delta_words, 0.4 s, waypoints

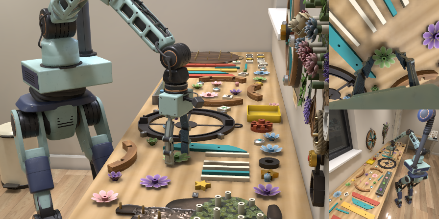R 22 545 1378, 0 100 0, -50 0 -87, 79. Base. Camera 1368, -1 29 96, 100 3 0

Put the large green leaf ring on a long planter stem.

R right 2 up 74 away 22 tipaway 0 close 3
